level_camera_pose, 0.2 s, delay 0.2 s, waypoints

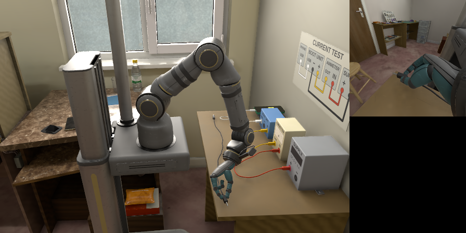R 141 656 686, 11 74 -66, -98 -1 -18, 0, tips 13 31 103, 13 49 104, 6 36 55. Base. Camera 693, -1 47 88, 100 3 0
R535664422511574434402499482000t500500500i500500500m500500500 B500500500

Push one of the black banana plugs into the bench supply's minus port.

R535663422511574433402498482000t502518492i504482491m500500499 B499500500
